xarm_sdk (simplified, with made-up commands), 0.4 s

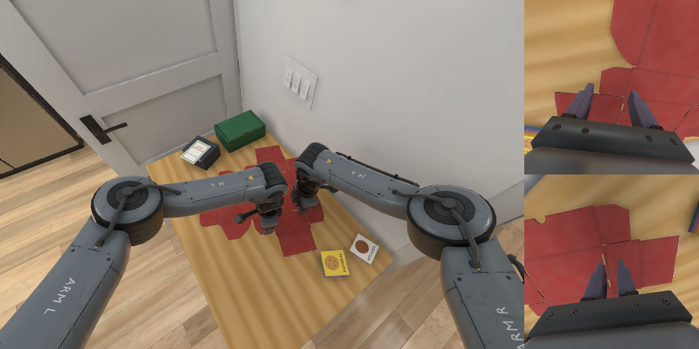R 593 -115 62, -1 0 -100, -96 -28 0, 22. L 529 11 59, 7 3 -100, 96 27 8, 62. Base. Head 4 55. Camera 232 5 773, 58 4 -82, 6 -100 0
right.set_servo_cartesian([592.9, -115.2, 62.5, 179.7, 0.2, -73.5])
right.set_gripper_position(196)
left.set_servo_cartesian([529.0, 10.7, 59.3, 175.5, -0.3, 105.9])
left.set_gripper_position(561)
base.move(0.0, 0.0, 0.0)
head.move(3.6, 54.8)

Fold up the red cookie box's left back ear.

right.set_servo_cartesian([603.3, -116.2, 59.1, 180.0, 0.0, -73.6])
left.set_servo_cartesian([528.8, 10.8, 59.2, 175.5, -0.2, 105.9])
base.move(-0.2, 0.0, 0.0)
head.move(3.5, 54.8)
